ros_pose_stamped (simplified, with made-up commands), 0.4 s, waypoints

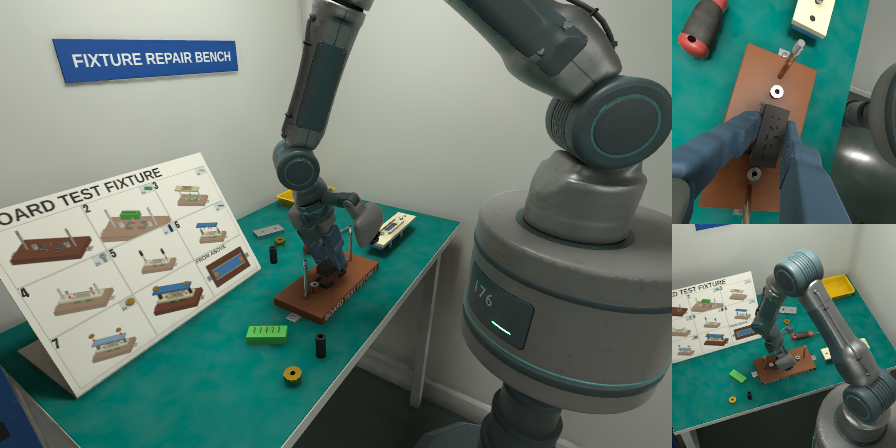R 365 -241 66, -35 -10 -93, -61 78 15, 30. Base. Camera 589 408 483, -29 -85 -43, -95 32 0
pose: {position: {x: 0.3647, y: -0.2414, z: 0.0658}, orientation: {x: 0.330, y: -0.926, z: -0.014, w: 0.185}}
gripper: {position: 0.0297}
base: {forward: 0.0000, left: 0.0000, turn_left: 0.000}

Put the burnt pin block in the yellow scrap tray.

pose: {position: {x: 0.3622, y: -0.2560, z: 0.1583}, orientation: {x: 0.330, y: -0.925, z: -0.014, w: 0.185}}
gripper: {position: 0.0263}
base: {forward: -0.0001, left: 0.0000, turn_left: 0.000}
